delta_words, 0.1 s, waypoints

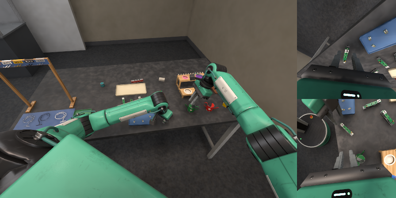R 250 560 525, -34 94 -5, -16 -1 99, 18. L 93 658 478, 20 95 22, -73 0 68, 35. Camera 724, 0 72 70, 100 0 0

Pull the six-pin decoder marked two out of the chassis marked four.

R left 1 up 1 tipaway 0 L right 6 down 10 away 4 tipaway 0
